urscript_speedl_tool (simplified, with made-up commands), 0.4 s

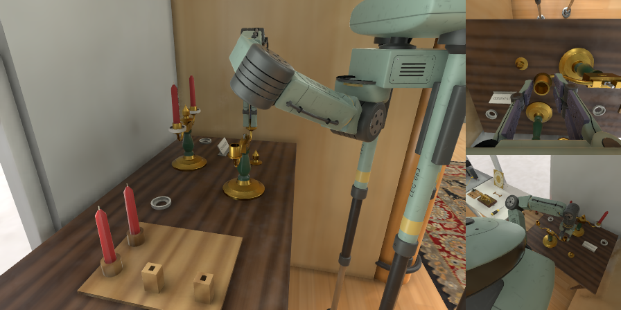R 61 239 893, 1 100 3, -23 3 -97, 38. Base. Camera 440, 0 38 92, 100 0 0

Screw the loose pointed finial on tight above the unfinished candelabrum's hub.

speedl(in_tool([0.000, 0.000, -0.012, 0.00, 0.00, 0.00]), a=5)
rq_move(162)
set_base([0.000, 0.000, 0.000])
